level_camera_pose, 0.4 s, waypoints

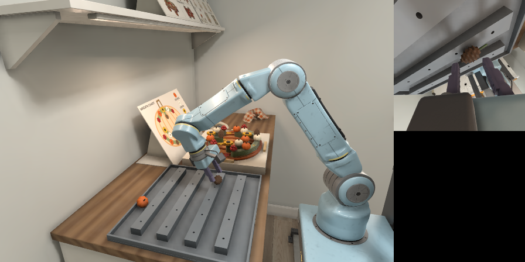R 37 436 739, 41 91 -3, 53 -21 82, 40. Base. Camera 1363, -1 34 94, 100 4 0
R509609435541591497553479582040 B500500500

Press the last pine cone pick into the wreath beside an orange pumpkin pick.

R511609433553584512505483598040
